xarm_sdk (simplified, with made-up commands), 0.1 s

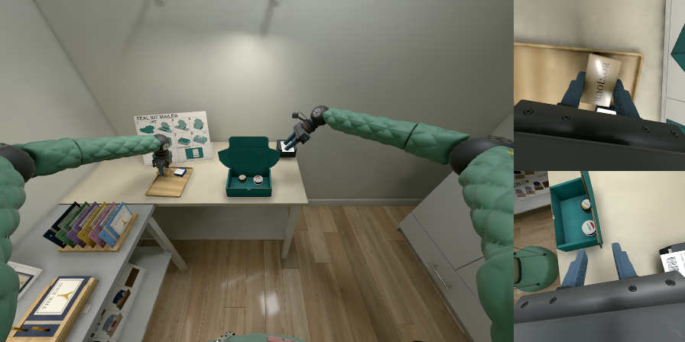R 906 -153 1025, 0 64 -77, 100 0 0, 40. L 908 537 844, 5 25 -97, 98 -20 0, 43. Base. Head 0 42. Camera 151 2 1543, 73 0 -68, 0 -100 0
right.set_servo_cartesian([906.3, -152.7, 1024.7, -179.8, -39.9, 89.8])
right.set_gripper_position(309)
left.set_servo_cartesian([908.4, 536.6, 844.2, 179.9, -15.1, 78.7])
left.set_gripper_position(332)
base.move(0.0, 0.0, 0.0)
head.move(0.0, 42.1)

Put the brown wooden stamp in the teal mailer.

right.set_servo_cartesian([905.9, -153.0, 1025.0, -179.8, -40.0, 89.8])
left.set_servo_cartesian([907.3, 537.2, 862.2, 180.0, -15.0, 78.8])
left.set_gripper_position(256)
head.move(0.1, 42.1)
